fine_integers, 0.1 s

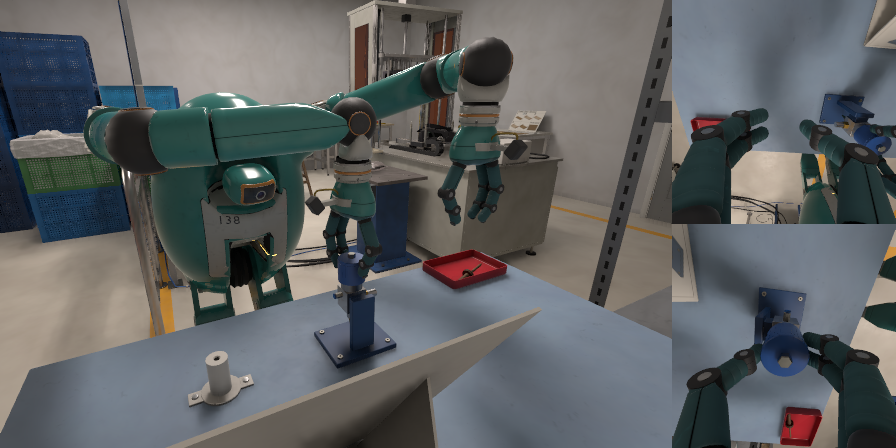R 456 99 157, 0 0 -100, -99 -16 0, 39, tips 0 -29 145, 12 28 146, -12 27 146. L 529 283 236, -1 0 -100, -1 -100 0, 34, tips 0 26 145, 12 -25 146, -12 -25 147. Base. Camera 940 -181 424, -84 43 -33, 46 89 -1
45640,9852,15672,23860,-20389,0,3877,0,-2857,14502,1151,2752,14646,-1151,2708,14627,52888,28329,23647,31379,-113,-82,3393,0,2604,14497,1152,-2508,14637,-1151,-2490,14654,0,0,0

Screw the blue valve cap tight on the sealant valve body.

45588,9842,15662,19334,-24720,-21,2381,0,-633,13738,1151,892,14154,-1152,1015,14148,52867,28303,23651,31378,-113,-84,3356,0,2615,14494,1151,-2457,14627,-1152,-2500,14648,-2,1,0
